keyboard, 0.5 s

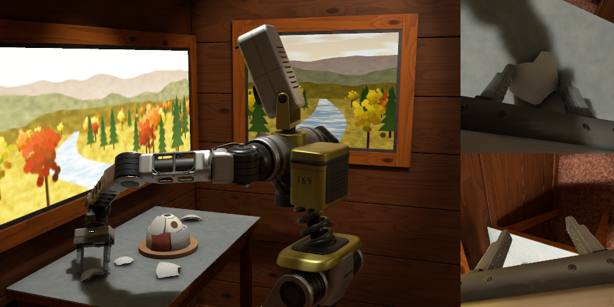R 29 505 2109, -45 82 34, 86 51 -9, 83. L -413 607 1423, 5 80 -59, -99 12 9, 69. Base. Camera 631, 0 18 98, 100 1 0

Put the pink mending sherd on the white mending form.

L> d1 r31 w4 i1 e2 l2 x10
